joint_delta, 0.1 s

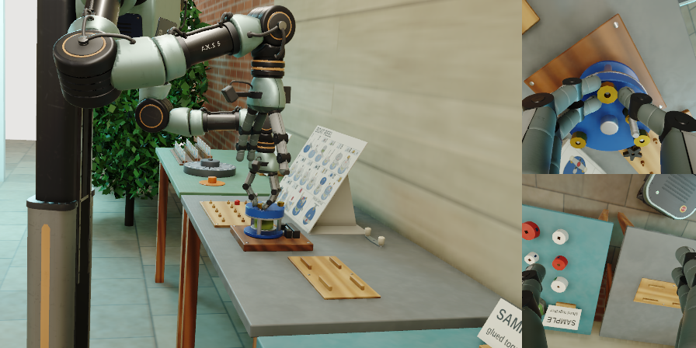R joints 0 54 125 59 -108 -91, 384 -371 349, 3 0 -100, -50 87 -1, 126, tips 0 -75 146, 12 74 147, -12 74 147. L joints -8 4 105 4 -96 -18, 371 258 129, 0 0 -100, -94 33 0, 16, tips 0 17 146, 12 -16 147, -12 -15 147. Torso joints 930. Base. Camera 407 -1477 519, -2 98 -18, 100 4 7

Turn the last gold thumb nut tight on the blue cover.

R501499499499499499500t500500500i500500500m500500500 L499500500502503798505t500502500i500498500m500499500 B500500500
